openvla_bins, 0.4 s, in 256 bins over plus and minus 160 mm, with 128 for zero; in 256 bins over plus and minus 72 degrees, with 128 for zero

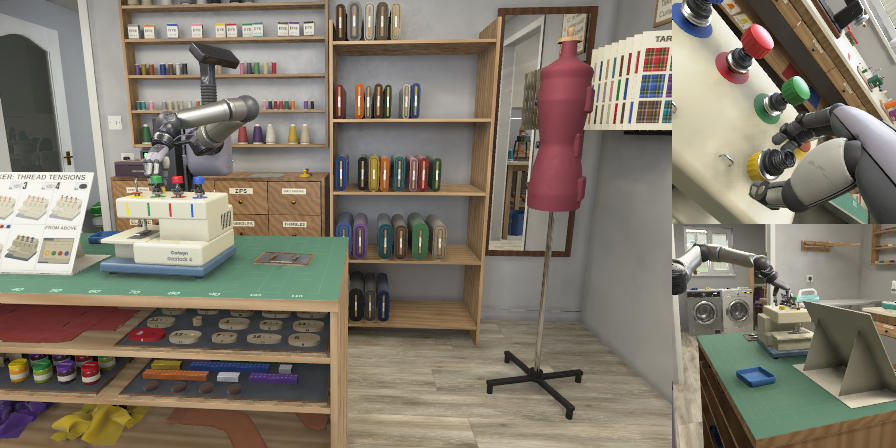R -515 -118 1297, 0 98 20, -15 20 -97, 38, tips 12 14 105, 20 64 105, 6 64 105, -8 34 55. Base. Camera 388, 0 -98 -21

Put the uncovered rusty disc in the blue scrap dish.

125 95 117 128 128 128 119 128 128 128 128 128 128 128 128 128 128 128 128 128 128 128
